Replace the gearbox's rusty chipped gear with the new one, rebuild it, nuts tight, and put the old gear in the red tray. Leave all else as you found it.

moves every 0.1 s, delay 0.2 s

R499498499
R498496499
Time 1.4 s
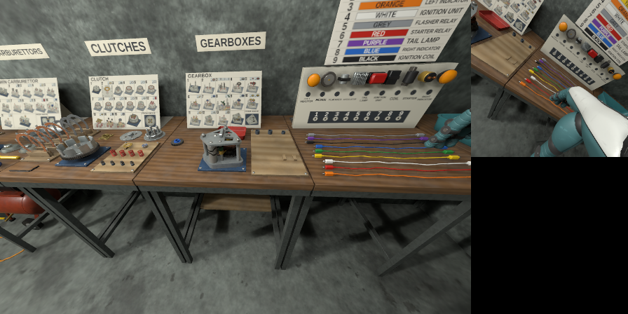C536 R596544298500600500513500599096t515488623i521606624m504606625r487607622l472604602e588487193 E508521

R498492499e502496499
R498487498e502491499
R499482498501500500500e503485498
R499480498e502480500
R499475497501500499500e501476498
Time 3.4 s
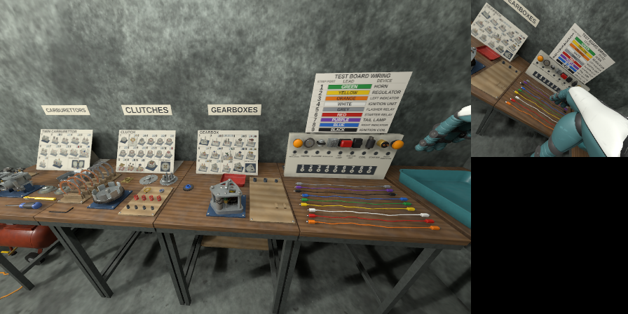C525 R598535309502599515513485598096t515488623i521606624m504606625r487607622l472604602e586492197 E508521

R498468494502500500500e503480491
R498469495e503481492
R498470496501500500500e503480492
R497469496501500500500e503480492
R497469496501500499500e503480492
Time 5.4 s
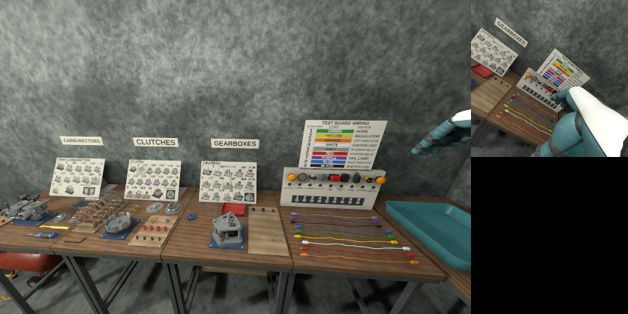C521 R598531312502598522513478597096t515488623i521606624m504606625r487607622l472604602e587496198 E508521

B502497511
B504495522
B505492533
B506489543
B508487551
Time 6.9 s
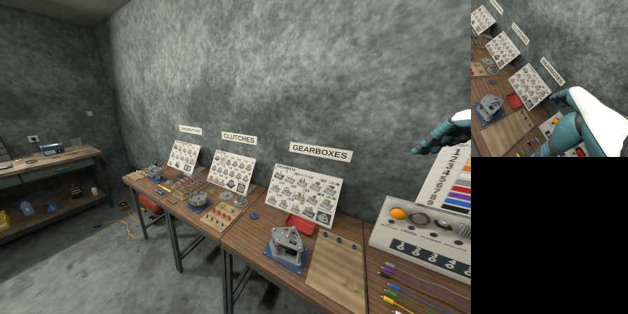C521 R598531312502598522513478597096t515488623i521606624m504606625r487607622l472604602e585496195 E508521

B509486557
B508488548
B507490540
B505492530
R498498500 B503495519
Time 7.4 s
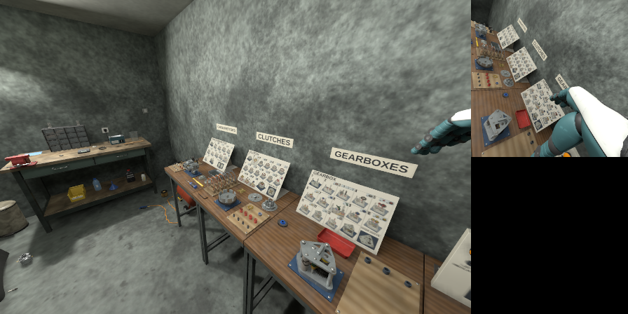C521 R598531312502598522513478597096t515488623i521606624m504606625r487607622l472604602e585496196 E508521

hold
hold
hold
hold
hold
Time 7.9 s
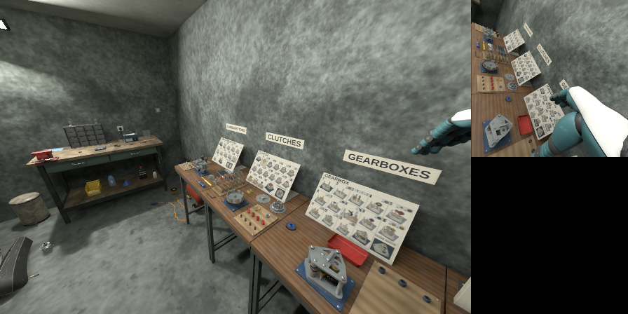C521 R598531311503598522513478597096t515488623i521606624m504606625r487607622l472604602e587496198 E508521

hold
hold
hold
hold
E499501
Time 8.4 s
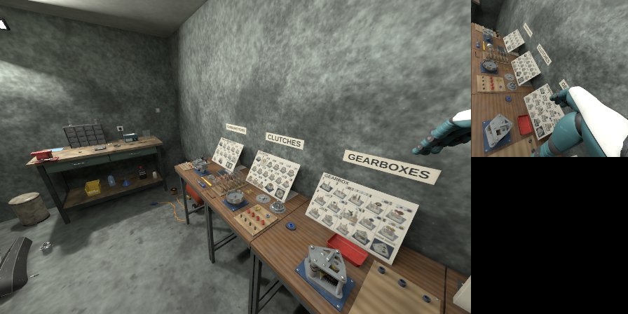C521 R598531311502598522513478597096t515488623i521606624m504606625r487607622l472604602e587496197 E508521

E484511
E455531
E422553
E397570
E390575
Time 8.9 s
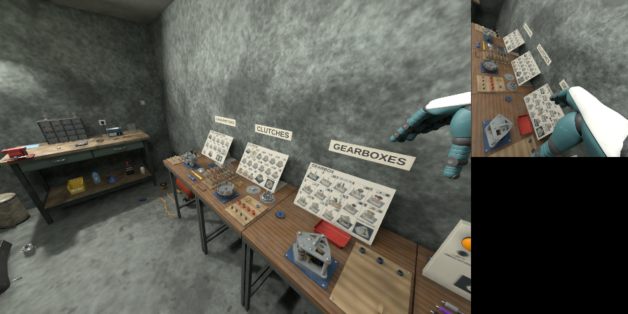C530 R577527330498598522492478597096t515488623i521606624m504606625r487607622l472604602e591492217 E496529

E402566
E433546
hold
hold
hold
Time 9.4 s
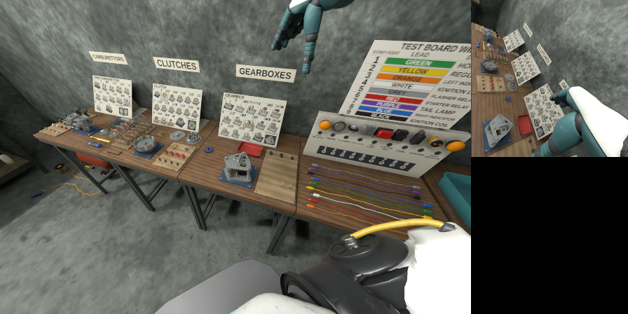C546 R529520354489598519455478586096t515488623i521606624m504606625r487607622l472604602e586485255 E472545

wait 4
Rm500497500
Ri498500500m500480498r500487501l500497502
Ri496500500m501453483r500460494l502476507
Ri495500500m502444459r502439468l506444494
Rm502459454r503448451l507438465
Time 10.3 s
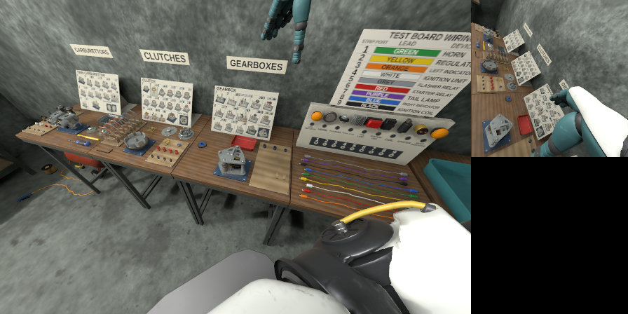C546 R527520354489598519453478586096t515488623i520606624m504594625r487599622l472603603e586485256 E471546

Ri498500500m501483466r502474452l505460454
Rr501495473l502489463
Rr500500490l500501487
Rt500502501i499498501r500500497l500502494
R503498506501499500500t500511501i499489501
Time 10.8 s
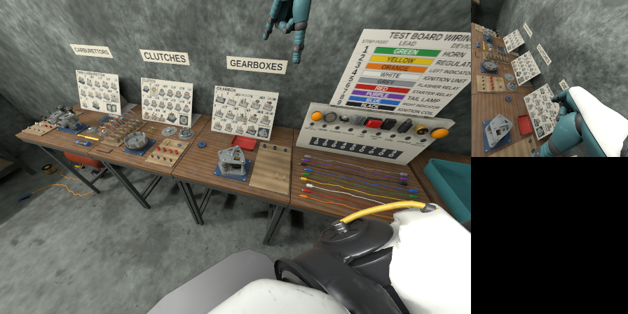C546 R527520354489598519453478586071t515488623i516605624m506543575r490540568l479538563e586485256 E471546

R511496514503499501500t500512501i500488501
R520495523506498502500t500513501i500488499
R528496531507498502500i500489490
R531500536508498502500t500504499i501486482
R532504538508499502500t500501497i501489484
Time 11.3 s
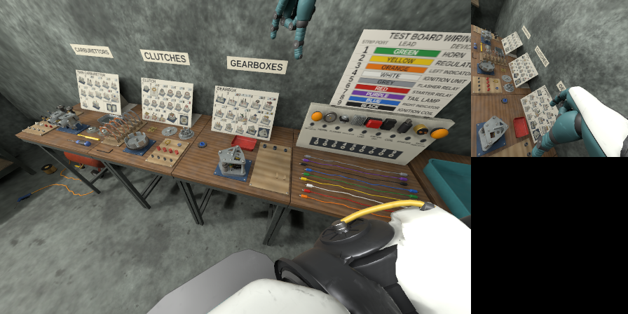C546 R535519363486596525452471583047t515503626i515588623m506543575r490540566l478539559e597496266 E471546

R530509537507501502500t500504493i501490491
R528514537506503502500t500510486i501490498
R526520537505504502500t500511484i500495500
R525526537504504502500t501510487i501496500
R522531537503505502500t501510494i500498500
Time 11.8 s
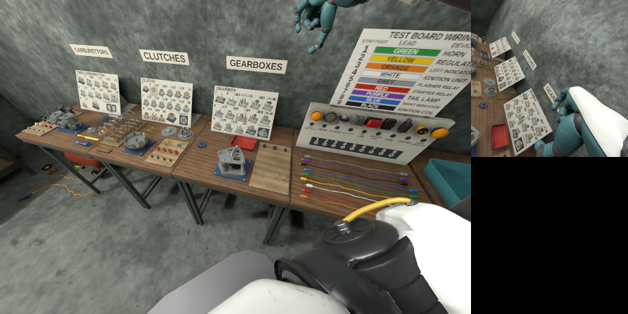C546 R550524381482592535454460580031t516511616i517571607m506543575r490540566l478539559e608524283 E471546

R518536535502505501500t501509498
R514539533500506501500t500503499i501495498m501500499e489560531
R509542531499506501500t500496500i500499500e489542519
R504544527499506500500t501501500e487540518
R500545523498505500500t501506499i501495499r500500499e480548520
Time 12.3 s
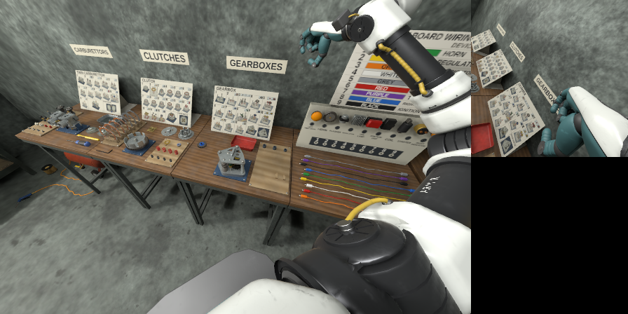C546 R561542399482590539463457582017t517523606i517567607m506543574r490540566l478539559e606553298 E471546

R496546521497505500500t501504500i500501501m500500501r500501500
R492548520496505500500t500505499i501496499m500500499r500500499
R487549516495505499500t500499500i499504501m500500501r500500501
R484550513494504499500
R480548510494503499500
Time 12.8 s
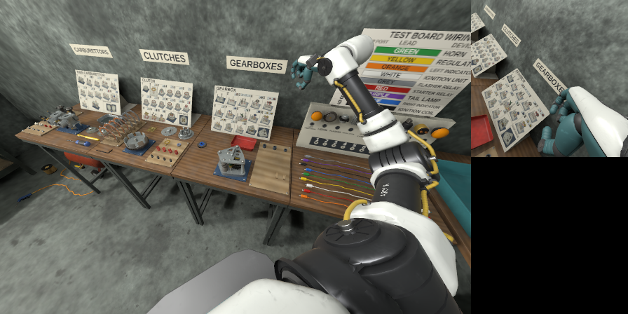C546 R560568411485592536471461587013t517526606i518565607m507543574r490540565l478539559e593577308 E471546

R476547507494503498500
R473547504494503498500
R470544502493502498500
R468542499493501497500
R465540497493501497500
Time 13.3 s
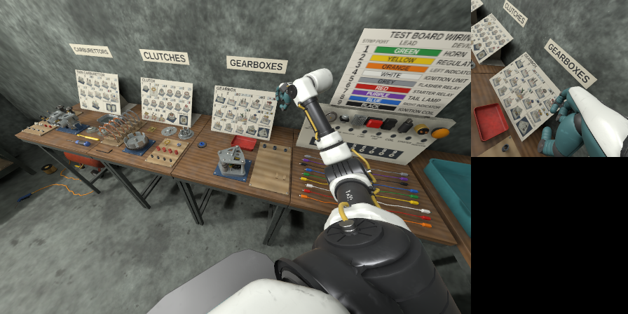C546 R547596416489596524475474593016t517525606i517568608m507543575r490540566l478539559e574594313 E471546

R463539494493501497500
R461537491493500497500
R459533489493499496500
R457531487493499496500
R458527485493499496500
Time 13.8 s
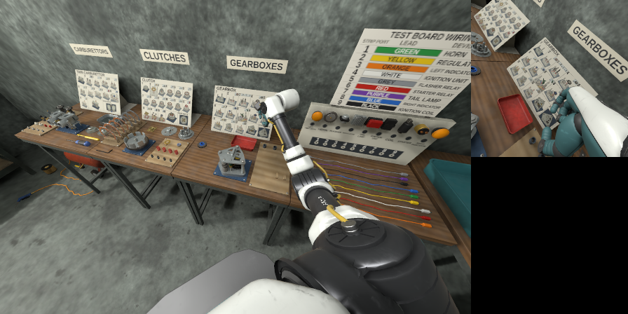C546 R530615413493599513475486596016t517525606i517568608m507543575r490540566l478539559e552606313 E471546

R460525484493498497500
R467519487495498497500
R476513490496499498500
R486507494
R494501497
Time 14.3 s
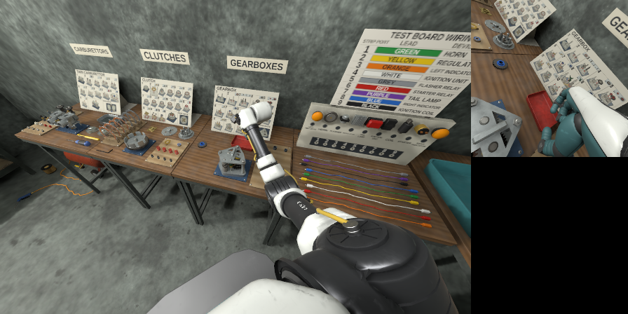C546 R511629406499600501472499596016t517525606i517568608m507543575r490540566l478539559e535610310 E471546

R499498498
hold
hold
hold
hold
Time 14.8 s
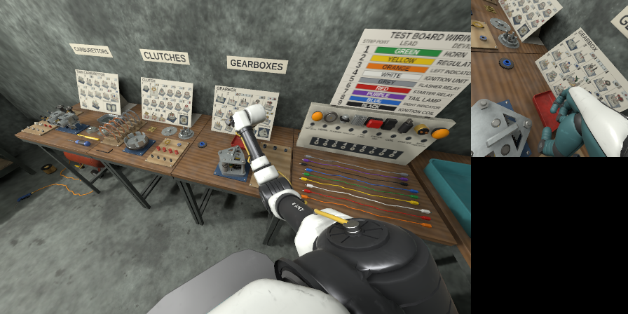C546 R509630405500600500472500596016t517525606i517568608m507543575r490540566l478539559e534611310 E471546

R499497498
hold
R500497498
R500497498
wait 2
R496508496500500499500
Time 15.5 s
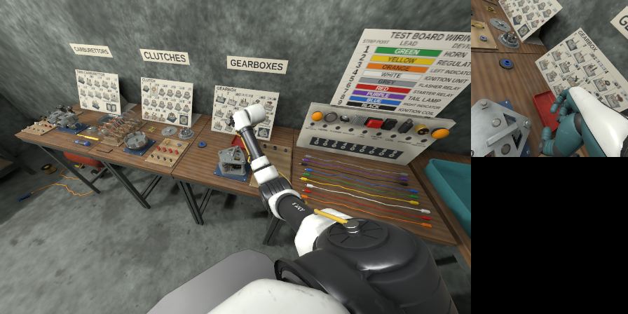C546 R509630405500600500472500596016t517525606i517568608m507543575r490540566l478539559e534611310 E471546

R492519494500501499500
R489526493
R489525494501501500500
R493522495
R497516497
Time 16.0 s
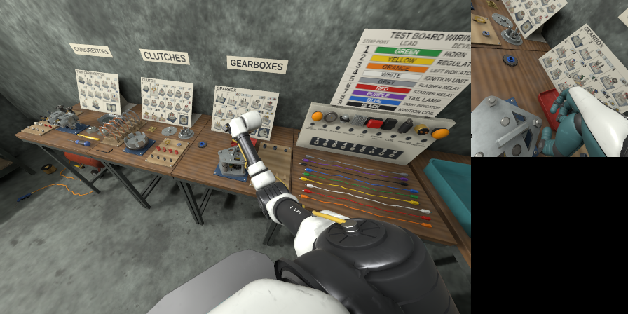C546 R506639403500600500473500596016t517525606i517568608m507543575r490540566l478539559e531614306 E471546

R500508498
R500502498
hold
hold
hold
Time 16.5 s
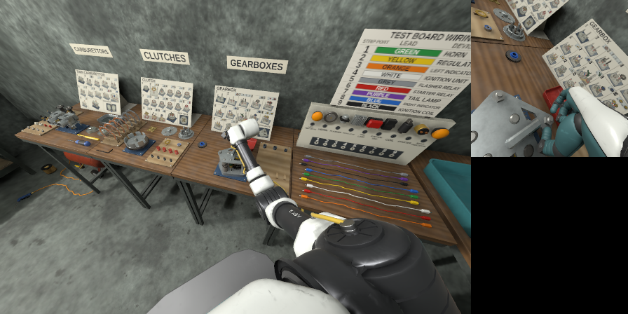C546 R505644403500600500473500596016t517525606i517568608m507543575r490540566l478539559e531616304 E471546

Rt500504500i500495500
hold
Rt500504500
Rt500503500i501495500
Ri501495500
Rt500498500i501495500
Rt500498500i500499499
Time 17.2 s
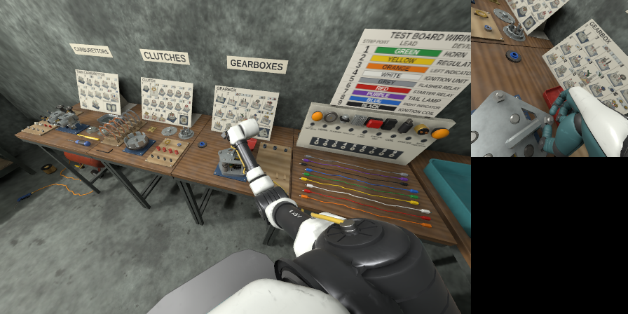C546 R505644403500600500473500596008t517530606i518562608m507543575r490540566l478539559e531616304 E471546

Rt501505498i501494497m500500498r500500499l501500499
Rt502515494i503486492m500500497r500500497l501500498
Rt503523488i505479486m500500497l501500497
R499498498t503523487i503478484m500500497r500500497
Rt504525485i500476482m500500497r500500497l501500498
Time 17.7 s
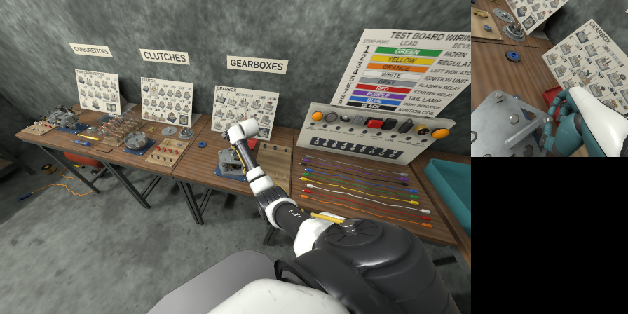C546 R505644403500600500473500596004t517533605i521560608m507543572r490540564l479539557e531615304 E471546

R499498499500489500500m500500497r500500497l500500498
R499499500499469500500m500500497r500500497l500500498
R499500500500454500500i506475480m500500497r500500497l500500498
R499500500500449500500
R498500500500453500500m500500497r500501497l500501498
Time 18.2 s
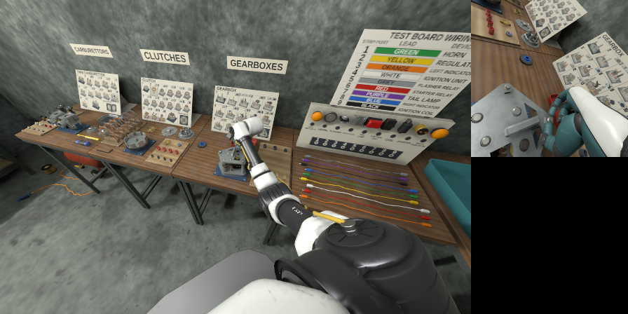C546 R505644403501600500439501580004t518533606i518560609m507543568r490540560l479540554e536612309 E471546

R498499500500460501500
R498500500500467501500
R499500500500470500500m500501498r500501499l500501499
R499500499500480500500
hold
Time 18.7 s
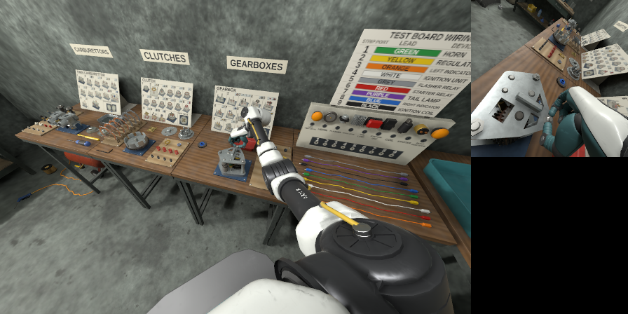C546 R504644404501600500402501518004t519533607i518560609m507544564r490541557l478541552e534595323 E471546

Rt502524484m500501499r500502499l500501499
R499500499500500500500
hold
hold
R499499499t501516492i504483490
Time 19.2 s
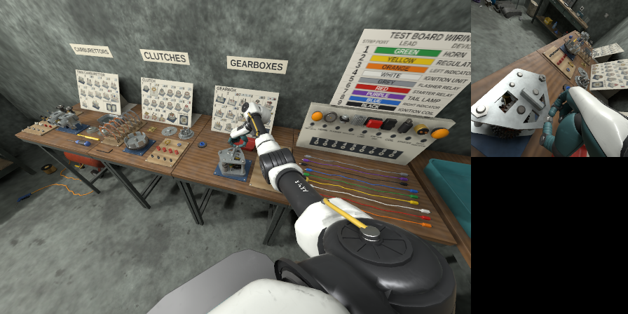C546 R504644404501600500401501514005t519533607i518560609m507545563r490543556l478542551e533591324 E471546

Rt500503499i501497499
R499498499t500498500i500502500
R499495498t500496500i500504500
R499488498t499493500i499509499m500499502r500499501l500499501
R499481497500501500500t499492501i499508499m500499506r500499502l501498503
R497483496500505500500t498496500i499505499r500498506l501498506
R493490494500510500500m500500506r500499504l500499503
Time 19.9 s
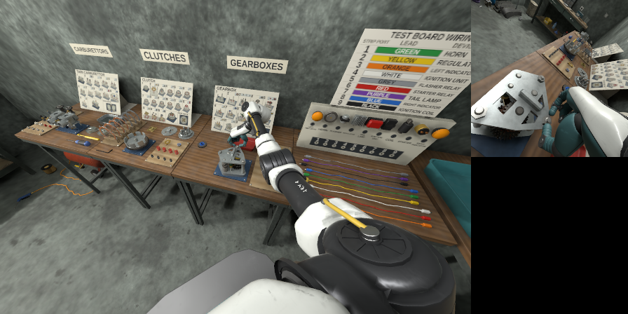C546 R504640403500600500401500515015t518526607i517568608m507544565r490542557l478541552e534592323 E471546

R490496493500515500500m500500506l500500502
R488498493500518500500r500498503l500500502
R486498493500519500500m499500503
R486498492500519500500r500499503
R486498492501519500500m500500501l500500502
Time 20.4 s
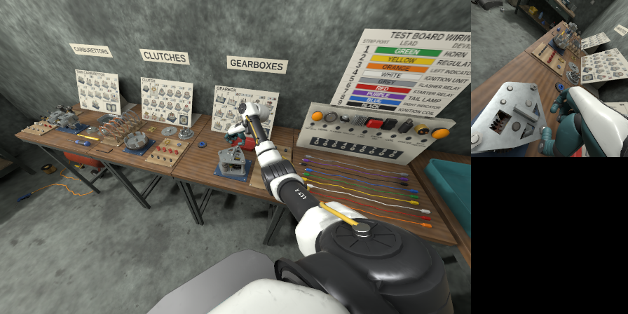C546 R499638401501600500408501540017t517525607i517569608m507544573r491539563l478540557e534603317 E471546

R487499492501519500500r500501501
R487498493500520500500r500501502l501499502
R487498493500520500500
R486498492500520500500
R486499492500519500500
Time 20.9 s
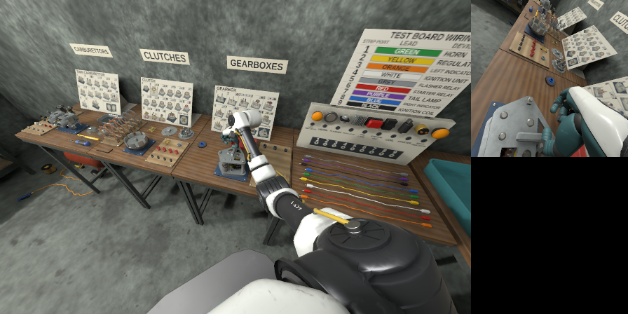C546 R493638398500600500426500567017t517525607i517569608m506544574r491540565l479539559e529611309 E471546

R486498492500519500500
R487498492501519499500
R487499492501519499500
R487499493500518500500
R489503494500515500500
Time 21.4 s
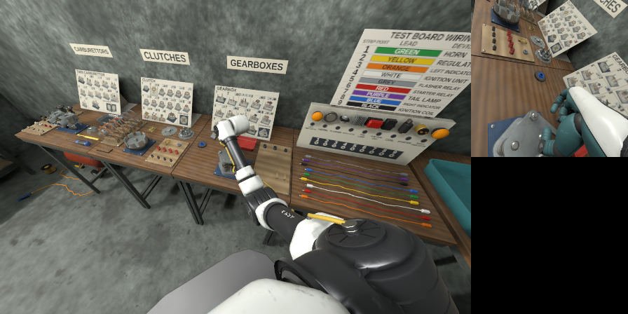C546 R486638394500600500457500590017t517525607i517569608m507544574r491540566l479539560e519616301 E471546

R492508496500511499500
R496514497500506499500
R499515498
R500510498
hold
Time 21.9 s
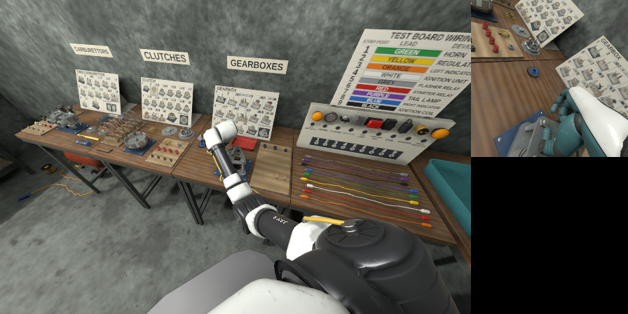C546 R483643393501600500473500596017t517525607i517569608m507544574r491540566l479539560e514617297 E471546

hold
hold
Rt501505500i501495500
hold
Ri501495500
Ri500495500
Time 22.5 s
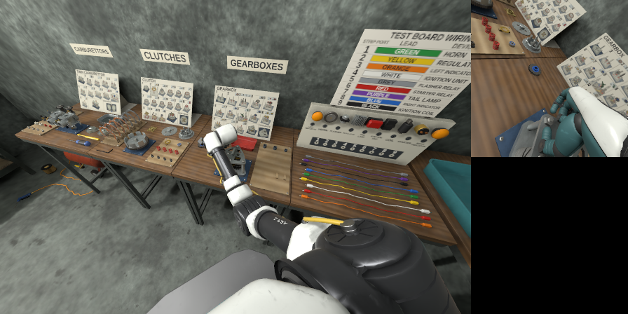C546 R482645393501600500472500596011t518529607i518565608m507544574r491540566l479539560e514617297 E471546

Rt500501500i500495500
Rt499497500i500495500
Ri501495500
Rt500504498i501495498
Rt502516493i503487491m500500497r499500498l500500498
Rt503525487i504480484r500500497l500500497
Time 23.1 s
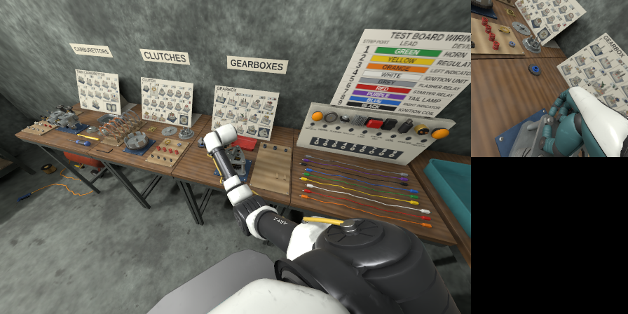C546 R482644393501600500472500596009t517527607i518560609m507544574r491540566l479539560e514617297 E471546

Rt503524486i505478483m500500497
Rt503525485i504476482m500500497r500500497l501500497
R499498499500489500500m500500497r500500497
R499499499500468500500m500500497l501501498
R499499500500453500500i506475480m500500497r500500497l500500498
